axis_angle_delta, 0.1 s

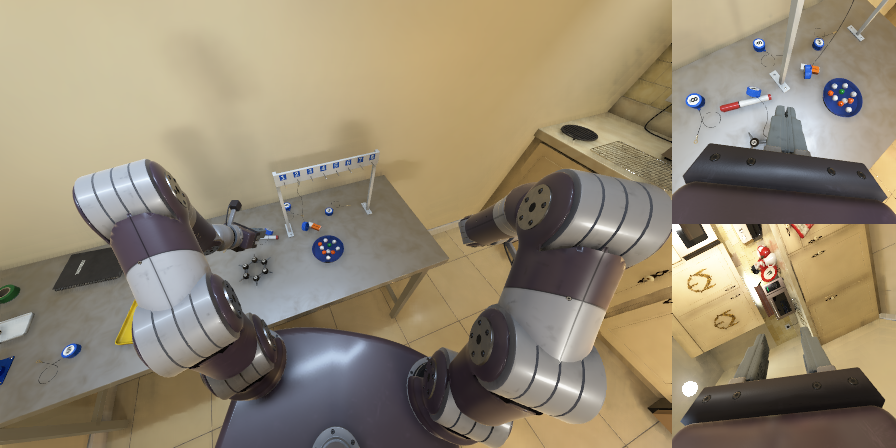R 443 -460 333, 36 -91 -18, 14 25 -96, 46. L 421 328 170, 66 -19 -73, -29 -96 0, 2. Base. Head 9 51. Camera 17 12 776, 62 9 -78, 15 -99 0

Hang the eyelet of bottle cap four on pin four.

right position: 0.0 0.0 0.0; rotation: 0.52 -0.04 0.85 0.1
left position: -1.5 -1.0 4.6; rotation: -0.26 0.19 0.95 2.1; gripper: 0.0
base: 0.0 0.0 0.0
head: -0.2 0.0
